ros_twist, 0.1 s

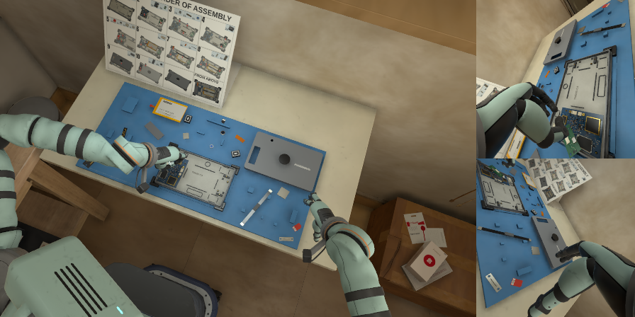R 467 -345 123, 0 0 -100, 87 50 -1, 81, tips 13 -10 103, 18 89 104, 3 90 105. L 483 64 68, 0 4 -100, -79 61 2, 4, tips 15 -28 90, 15 -52 92, 5 -37 62. Base. Camera 223 -205 996, 35 10 -93, 36 -93 3

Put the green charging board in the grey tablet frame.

right_twist: {linear: {x: 0.000, y: 0.000, z: 0.000}, angular: {x: 0.00, y: 0.00, z: 0.00}}
right_gripper: {position: 0.081}
right_thumb: {thumb_x: 0.000, thumb_y: 0.000, thumb_z: 0.000}
right_index: {index_x: 0.000, index_y: 0.000, index_z: 0.000}
right_middle: {middle_x: 0.000, middle_y: 0.000, middle_z: 0.000}
left_twist: {linear: {x: 0.001, y: 0.105, z: -0.040}, angular: {x: 0.27, y: 0.02, z: -0.09}}
left_gripper: {position: 0.004}
left_thumb: {thumb_x: 0.000, thumb_y: 0.000, thumb_z: 0.000}
left_index: {index_x: 0.000, index_y: 0.000, index_z: 0.000}
left_middle: {middle_x: 0.000, middle_y: 0.000, middle_z: 0.000}
cmd_vel: {linear: {x: 0.000, y: 0.000}, angular: {z: 0.00}}
